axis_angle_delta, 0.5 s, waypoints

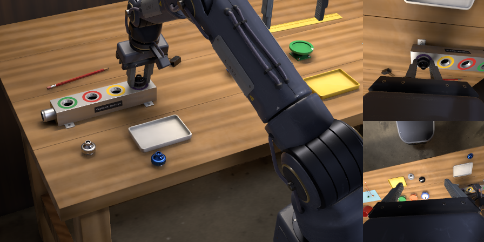R 441 67 290, 0 0 -100, 0 100 0, 110. L 656 337 56, 26 3 -96, -12 99 0, 31. Camera -518 657 876, 74 -27 -61, -33 -94 2

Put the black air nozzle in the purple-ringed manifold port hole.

right position: 0.0 0.0 0.0; rotation: 0.23 -0.97 0.09 0.1
left position: -0.1 0.0 -0.2; rotation: 0.00 0.01 -1.00 48.0; gripper: 2.4
